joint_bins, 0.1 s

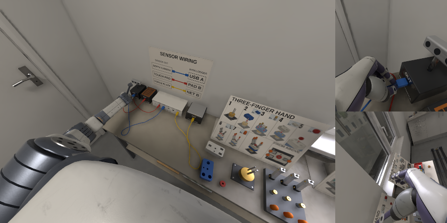R joints 11 147 17 141 -97 75 6, 430 -340 553, 86 -6 -50, -12 -99 -9, 96, tips 15 -12 123, 21 106 124, 4 106 125, -13 107 122, -28 104 102. L joints 16 46 -17 69 1 -47 120, 609 599 45, 64 -3 -77, -5 -100 -1, 0, tips 15 -38 123, 16 -54 125, 7 -44 71, -10 -40 63, -21 -39 57. Torso joints 759. Base. Head 25 50. Camera 119 33 686, 58 27 -77, 43 -90 0

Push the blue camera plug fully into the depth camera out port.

128 128 128 128 128 128 128 255 128 128 128 128 128 128 128 128 128 128 128 128 128 128 128 128 128 128 128 128 128 128 0 128 130 129 128 125 130 128 128 128 128 128 128 128 128 128 128 128 128 128 128 128
